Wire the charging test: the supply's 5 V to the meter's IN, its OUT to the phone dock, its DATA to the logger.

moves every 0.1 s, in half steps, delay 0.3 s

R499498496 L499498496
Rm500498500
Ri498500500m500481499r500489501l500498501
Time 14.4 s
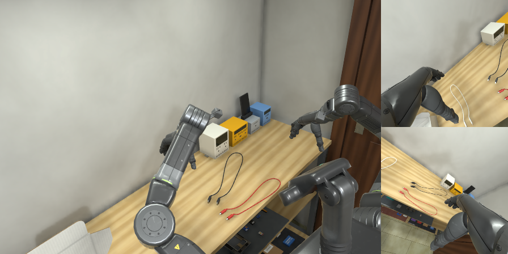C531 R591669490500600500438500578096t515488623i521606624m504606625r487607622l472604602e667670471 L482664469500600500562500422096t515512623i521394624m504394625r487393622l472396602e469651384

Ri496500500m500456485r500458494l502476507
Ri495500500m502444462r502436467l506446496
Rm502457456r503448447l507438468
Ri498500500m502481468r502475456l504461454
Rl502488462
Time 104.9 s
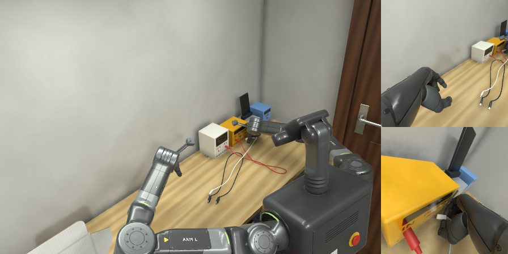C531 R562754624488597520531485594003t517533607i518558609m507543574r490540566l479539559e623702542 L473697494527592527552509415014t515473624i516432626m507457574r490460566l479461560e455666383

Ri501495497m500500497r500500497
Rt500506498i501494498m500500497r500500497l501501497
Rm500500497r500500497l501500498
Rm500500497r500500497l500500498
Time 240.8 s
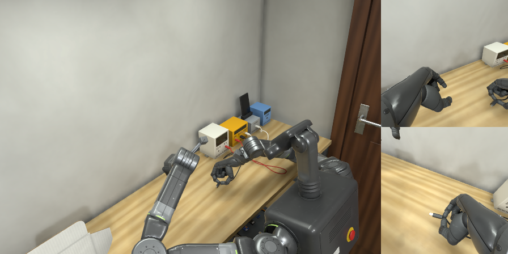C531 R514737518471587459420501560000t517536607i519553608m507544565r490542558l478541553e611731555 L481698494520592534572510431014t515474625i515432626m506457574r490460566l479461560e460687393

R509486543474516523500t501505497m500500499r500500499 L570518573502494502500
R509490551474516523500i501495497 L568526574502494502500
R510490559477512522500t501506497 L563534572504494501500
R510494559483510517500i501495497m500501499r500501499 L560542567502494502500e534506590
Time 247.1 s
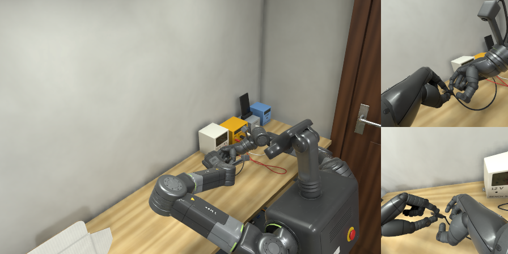C531 R517730538450554432427515566017t517525607i517569608m507543574r490540566l479539559e630736553 L514723534507580560547550428000t514463624i516444626m506456567r490460559l479460554e471672432

R492488489495488493500 L499500494524522524500
R494490489 L499502494524522522500e480546481
R494492491 L499500496524522522500t503488496m500500499r499499499
L499500496522522523500
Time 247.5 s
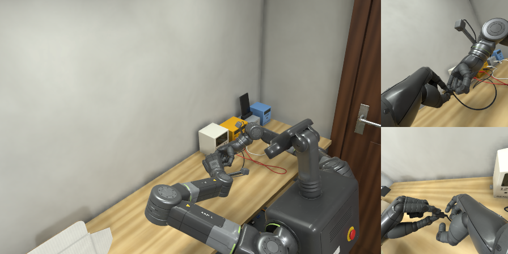C531 R516729536465552422420527554017t517525607i517569608m507543574r490540566l479539559e623733554 L514724534505568573524570433000t514463624i516445626m507456564r490459557l478458551e466682428

R499494496 L500498498524522524500
L499500496524522524500e486548478
L499502496522520521500
L499500496515512514500
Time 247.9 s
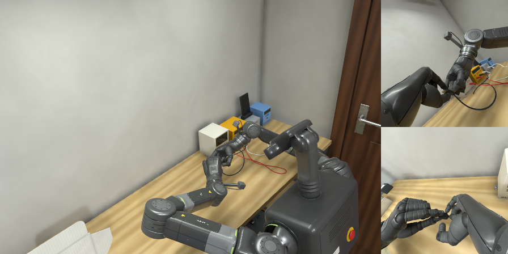C531 R515728535467552422420528553017t517525607i517569608m507543574r490540566l479539559e621734555 L513724534506557582501582443000t515463624i516445626m507455563r490458556l478458551e462691423

hold
hold
hold
hold
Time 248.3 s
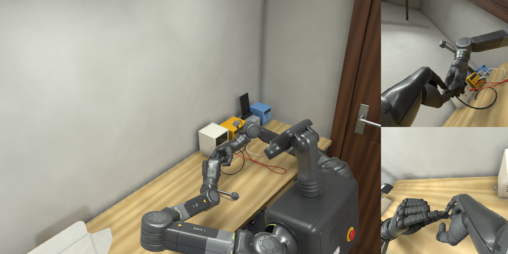C531 R515728535467552422420528553017t517525607i517569608m507543574r490540566l479539559e621733555 L513724534509547588484588455000t515463624i516444626m507455563r490458556l478458551e461697421

hold
L502498500
L504498499
hold
hold
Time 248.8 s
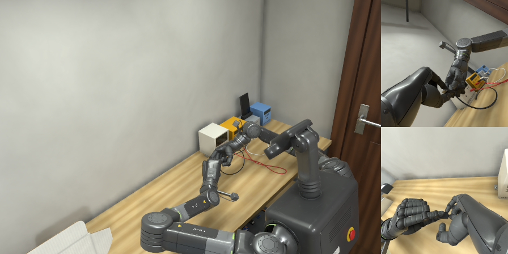C531 R515728535467552422420528553017t517525607i517569608m507543574r490540566l479539559e621733555 L513724534509547588485588455000t515463624i516444626m507455563r490458556l478458551e461697421

hold
R500500498497504505500t500505499i500495500
R500500498492508512500
R500502500490510514500i500495500
R500500500490508512500t500502500i500501500
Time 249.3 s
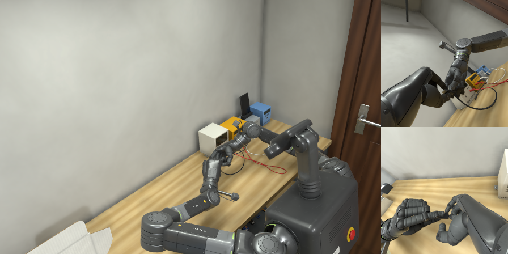C531 R515728535466552422420528553017t517525607i517569608m507543574r490540566l479539559e621733555 L514724534509547588485588455000t515463624i516444626m507455563r490458556l478458551e461697421

R500500498493504507500 Lt501489496r500499500
R500500498t500502500
Rt500503500
hold
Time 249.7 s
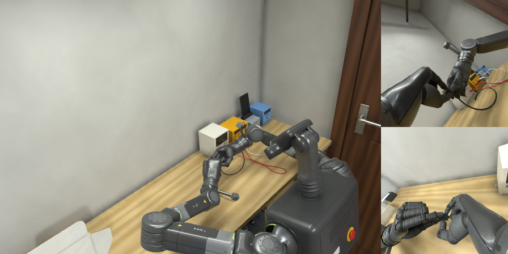C531 R515728535457543421421524556010t517530606i517566608m507543574r490540566l479539559e625737553 L514724534509547588485588455000t515463624i516444626m507455563r490458556l478458551e461697421

R500498498t500503500
hold
hold
Rt500498499i500497499r500500499
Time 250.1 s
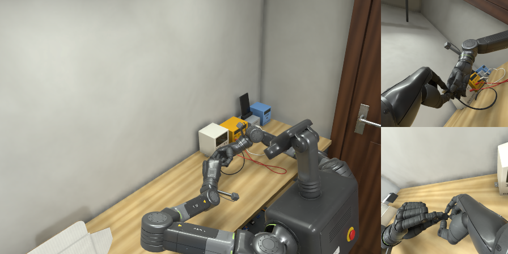C531 R514728535457543421421524556008t517532606i517567608m507543574r490540566l479539559e625738553 L514724534509547588485588455000t515464624i516445626m507455563r490457556l478458551e461697421

hold
Rt500496499i500499499
Rt500495500i500502500
Rt500495501i500503500
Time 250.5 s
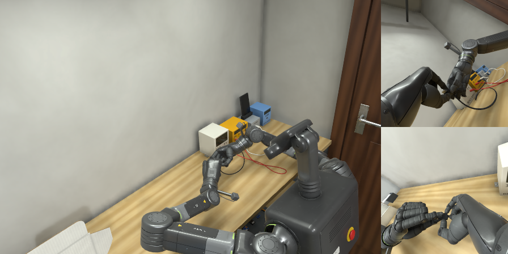C531 R514728535457543421421524556007t517533606i517566608m507543574r490540566l479539559e625738553 L514724534509547588485588455000t515464624i516445626m507455563r490457556l478458551e461697421

Rt500496501
hold
R500498498503496506500
R498498498504488513500
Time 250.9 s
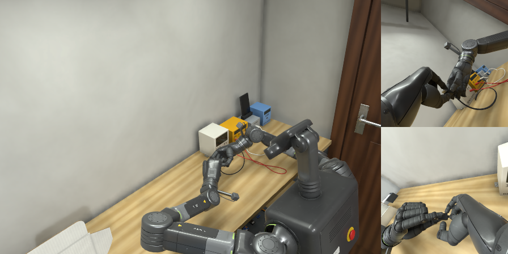C531 R514728535457543420421524556014t517527606i517568607m507543574r490540566l479539559e625738553 L514724534509547588485588455000t515464624i516445626m507455563r490457556l478458551e461697421

R496500501507480519500
R494500501508474523500
R494500501508474525500m499500501
R496498499508476523500
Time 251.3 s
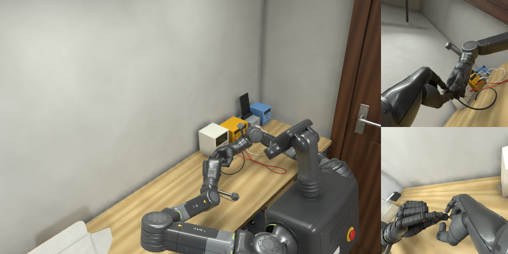C531 R514728535459542419416518552015t517526606i517568607m507543574r490540566l479539559e625739552 L514724534509547588485588455000t515464624i516445626m507455563r490457556l478458551e461697421

R500500500500500500500
hold
hold
hold
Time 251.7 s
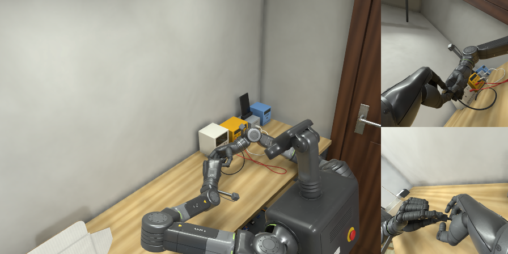C531 R514729536463542417411509544015t517526606i518568607m506543574r490540566l479539559e623742551 L514724534509547588485588455000t515464624i516445626m507455563r490457556l478458551e461697421

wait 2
Re510478510
Re522456521
R502494500e526446524
Re522448521
Re517448517
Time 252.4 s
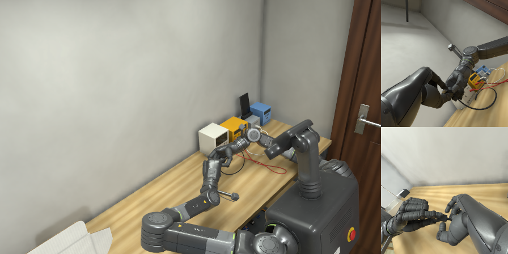C531 R513729536464541417410509544015t517526606i518568607m506543574r490540566l479539559e624738553 L513724534509547588485588455000t515464624i516445626m507455563r490457556l478458551e461697421

Re515450514
Re512452512
Re510452512
Re506460509
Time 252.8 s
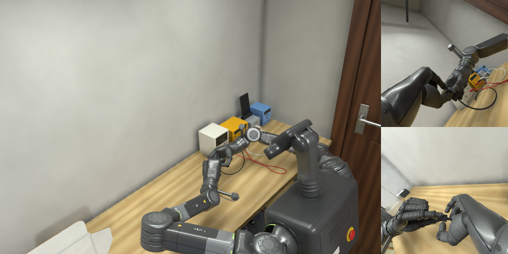C531 R513729536464541417410509544015t517526606i518568607m506543574r490540566l479539559e629727557 L514724534509547588485588455000t515464624i516445626m507455563r490457556l478458551e461697421

hold
hold
hold
hold
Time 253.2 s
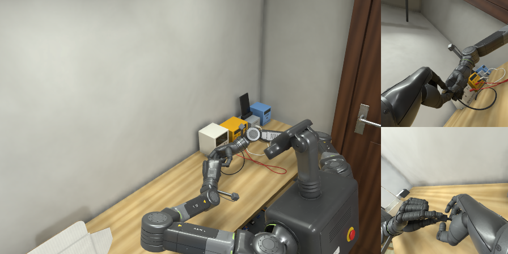C531 R514729536463541417411509544015t517526606i518568607m506543574r490540566l479539559e631719558 L514724534509547588485588455000t515464624i516445626m507455563r490457556l478458551e461697421

R499498496503490506500
R499498494504482511500
R497500494504480513500
R499500496504482511500
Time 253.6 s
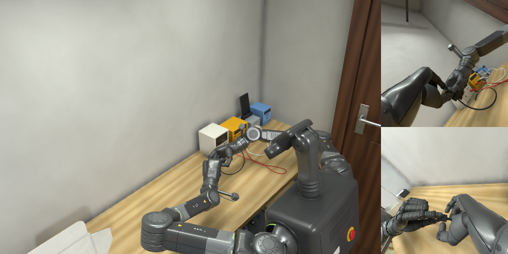C531 R514729536464541417410509543015t517526606i518568607m506543574r490540566l479539559e631719558 L514724534509547588485588455000t515464624i516445626m507455563r490457556l478458551e461697421

R499498496503488506500
hold
Rm501500500
Rt500503500i500498500
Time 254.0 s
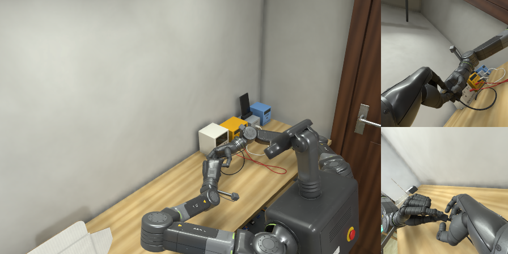C531 R514729536472541413405500531015t517526606i518568607m506543574r490540566l479539559e627724558 L514724534509547588485588455000t515464624i516445626m507455563r490457556l478458551e461697421

Rt500505500i500495500
hold
Ri500495500
Rt500497500i501495500 Lt503488497
hold
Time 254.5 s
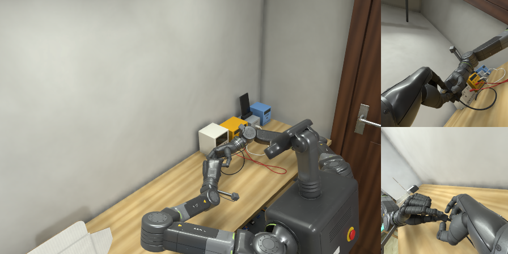C531 R513729535473542413405500530012t517528606i518566607m507543574r490540566l479539559e626724558 L514724534509547588485588455000t515464624i516445626m507455563r490457556l478458551e461697421

Ri500495501
Ri500495500
Ri500498500
Rt500503499i500499498m499500499
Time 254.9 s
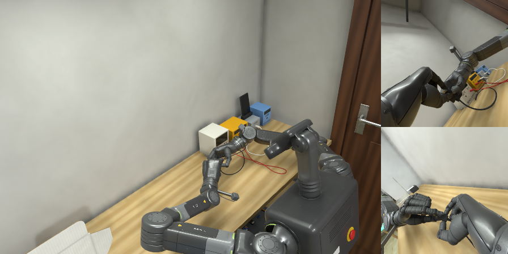C531 R513729535473542413405500530009t517527607i518560608m507543574r490540566l479539559e626724558 L514724534509547588485588455000t515464625i516445626m507455563r490457556l478458551e461697421

Rt501506498i501497497m500500497r500500498l500500498
R502498498t501508497i501495496r500500497l501500497
Rt500506498m500500497
R502498498500500502500t500506498i501492497m500500497r500500497l501501497
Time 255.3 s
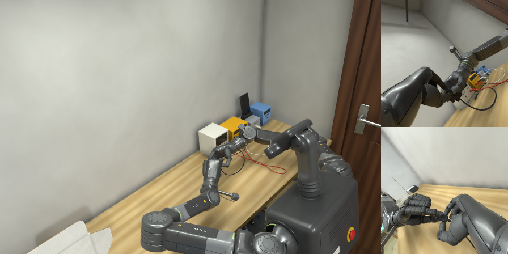C531 R513729535473541413405500530008t517528606i518558608m506543574r490540566l479539559e626724558 L514724534509547588485588455000t516464625i516445626m507455563r490457556l478458551e461697421

Rt500505498m500500497r500500497
Ri501492497m500500497l500500498
Rm500500497r500500497l500500498 Lt501489496
Rt500505497i502490495m500500497l500500498 Lt501491497i502509497
